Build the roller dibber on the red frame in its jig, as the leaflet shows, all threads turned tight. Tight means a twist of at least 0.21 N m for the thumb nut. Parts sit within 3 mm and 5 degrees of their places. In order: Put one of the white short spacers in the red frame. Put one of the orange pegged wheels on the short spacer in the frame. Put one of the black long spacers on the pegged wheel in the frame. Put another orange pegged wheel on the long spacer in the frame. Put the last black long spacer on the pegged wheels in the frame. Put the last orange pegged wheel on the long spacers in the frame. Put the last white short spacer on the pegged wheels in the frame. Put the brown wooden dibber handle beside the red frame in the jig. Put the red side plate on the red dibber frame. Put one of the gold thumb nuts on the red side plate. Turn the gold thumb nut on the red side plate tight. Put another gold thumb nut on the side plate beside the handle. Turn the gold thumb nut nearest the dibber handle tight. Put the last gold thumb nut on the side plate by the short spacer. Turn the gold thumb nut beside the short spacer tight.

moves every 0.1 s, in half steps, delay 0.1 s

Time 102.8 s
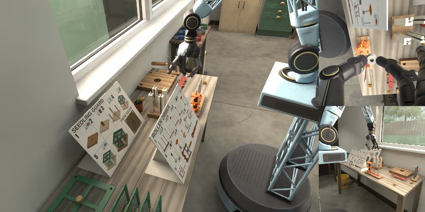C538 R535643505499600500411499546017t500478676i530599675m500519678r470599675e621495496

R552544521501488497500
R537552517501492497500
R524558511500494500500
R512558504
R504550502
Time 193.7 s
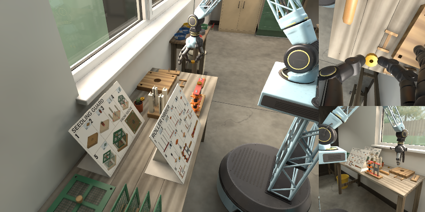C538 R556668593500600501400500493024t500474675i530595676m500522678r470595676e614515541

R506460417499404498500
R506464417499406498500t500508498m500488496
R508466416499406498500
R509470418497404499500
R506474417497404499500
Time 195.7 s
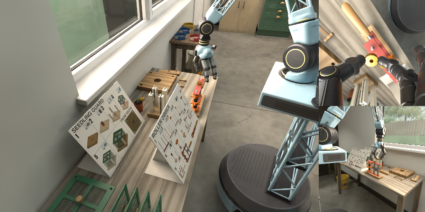C538 R561663543500600500550500413024t500474675i530595676m500522678r470595676e631503533

R512530504m500490497
R507526503t500506498
R503522501
R501516502m500491497
R500508500
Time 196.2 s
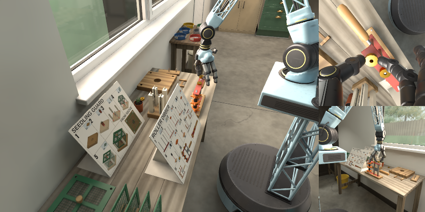C538 R563671544500600500550500413024t500474675i530595676m500522678r470595676e628506536

Rt500505498
Rm500492497
hold
R500500500m500491497
R500504500t500505499m500493498
R498506501500504500500t500504499i500502499r500502499
R498506501500532500500i500505498m500494498r500505498
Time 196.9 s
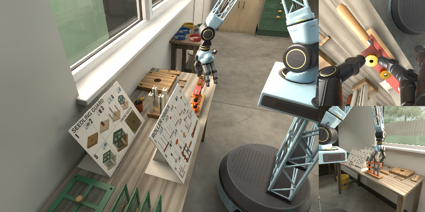C538 R563672544500600500550500413025t500474675i530595676m500522678r470595676e627506536

R498504501500564500500t500503499i500507497m500495498r500507497
R500502500500588500500i500507496r500507496
R498502501500602500500i500506496m500495499r500506496
R498500501502608499500i500505497r500505497
R498500501502610499500t500502500i500504497m500495499r500505497
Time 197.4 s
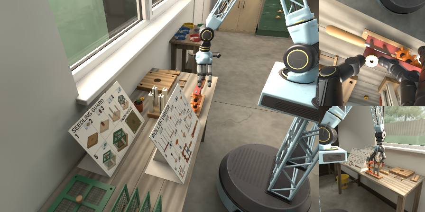C538 R563673544500600500501500400025t500474675i530602673m500523678r470602673e622505530

R500502500500610500500i500503498
R500502500500610500500
R500500500500610500500i500502499r500502499
R498500501500610500500i500502499
R500502500500610500500i500502499m500496499
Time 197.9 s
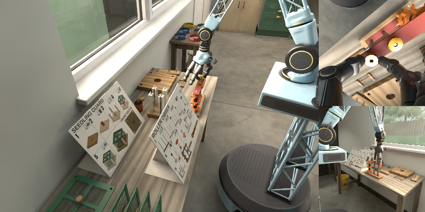C538 R563673544500600500410500457025t500474676i530608669m500522678r470608669e615503519

R500502500500610500500r500501499
R500500500500610500500
R500502500500610500500e469502458
R500502500500610500500
R500500500500610500500
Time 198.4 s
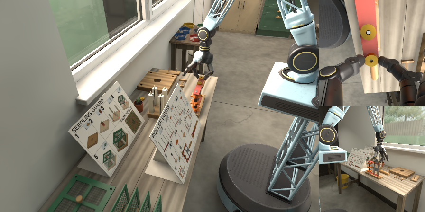C538 R563673545500600500417500556026t500474676i530610668m500522678r470610668e608503509

R500500500500608500500
R500502500500608500500
R500502500500610500500
R500500500500610500500
R500502500500608500500
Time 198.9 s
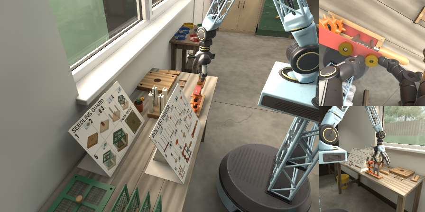C538 R563673545500600500506500600026t500474676i530610668m500522678r470610668e602504498

R500502500500606500500
R500500500500604500500
R500500500499604498500
R499502498499602498500
R499502498502600499500e464522447
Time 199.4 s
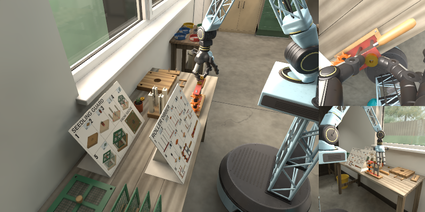C538 R563673545500600500587500549026t500474676i530610668m500523678r470610668e594508488

R500502500502600499500
R500502500500598500500
R500502500500598500500
R500500500500596500500
R499502498500590500500t500501500m500498500
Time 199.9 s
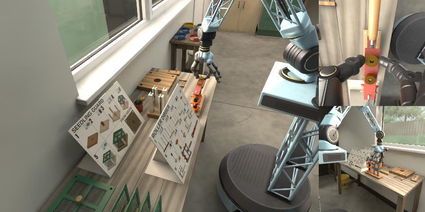C538 R563673545500600500591500459026t500474676i530610668m500523678r470610668e586514475

R500502500500580500500t500500499m500501500
R500502500500554500500t500499500e478524469
R500502500500524500500
Rt500498500m500500499
Rt500498500m500501500
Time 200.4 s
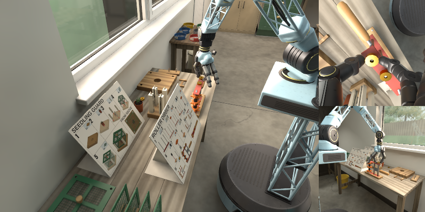C538 R563673544500600500552500415028t500473676i530610668m500525678r470610668e580520466

R500500500t500496500m500503500
Rt500498500
R500496500500480500500i500503498r500503498
R500494500500454500500i500509494r500509494
R501494502500428500500i500511492r500510493
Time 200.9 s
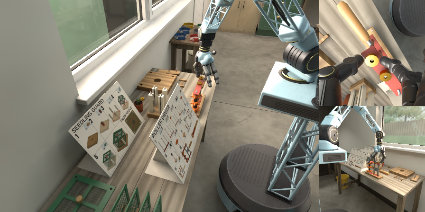C538 R563673544500600500554500416034t500470676i530610668m500527678r470610668e581519467

R501498502500412500500i500509493r500509493
R500500500500404500500i500506495r500506495
R500500500500400500500r500504496
R500498500500400500500i500502498r500503498
R500498500500400500500
